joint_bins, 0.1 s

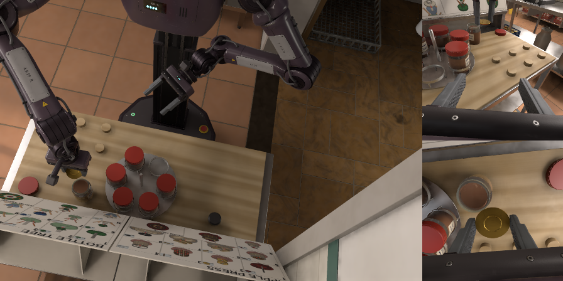R joints 88 32 -112 80 -68 3 139, 530 -188 994, -1 0 -100, -1 -100 0, 50. L joints 20 46 -119 123 65 -13 -165, 251 -3 1011, 71 -61 -34, -65 -76 0, 79. Torso joints 902. Base. Camera 948 139 2227, -44 4 -90, -16 98 13

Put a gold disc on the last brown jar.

126 116 129 111 127 133 124 84 128 128 128 128 128 128 128 183 128 128 128 128
